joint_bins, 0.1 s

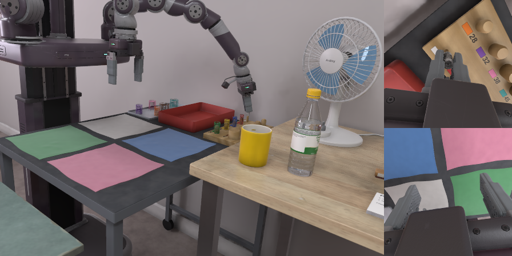R joints -31 21 17 114 0 27 31, 350 -12 245, 0 0 -100, 0 -100 0, 94. L joints 43 67 22 49 0 27 0, 482 583 84, 20 18 -96, 69 -73 0, 15. Torso joints 821. Base. Camera 1158 -701 421, -58 76 -30, 78 62 7

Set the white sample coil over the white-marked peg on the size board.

128 128 128 128 128 128 128 255 128 130 128 127 128 128 128 34 128 128 128 128
